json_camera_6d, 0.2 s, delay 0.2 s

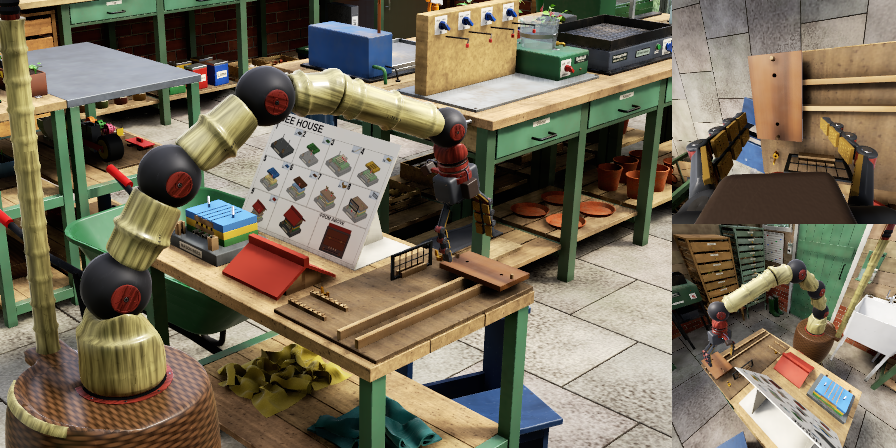R 282 43 2216, 21 86 46, -72 45 -53, 112. Base. Camera 952, -1 -93 -37
{"arm": {"position": [0.282, 0.043, 2.216], "rotation": [0.665, 0.223, -0.713, -0.718, 0.454, -0.528], "gripper": 0.112}, "base": [0.000, 0.000, 0.000]}

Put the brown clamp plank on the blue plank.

{"arm": {"position": [0.329, 0.073, 2.221], "rotation": [0.671, 0.267, -0.692, -0.741, 0.269, -0.615], "gripper": 0.112}, "base": [0.000, 0.000, 0.000]}
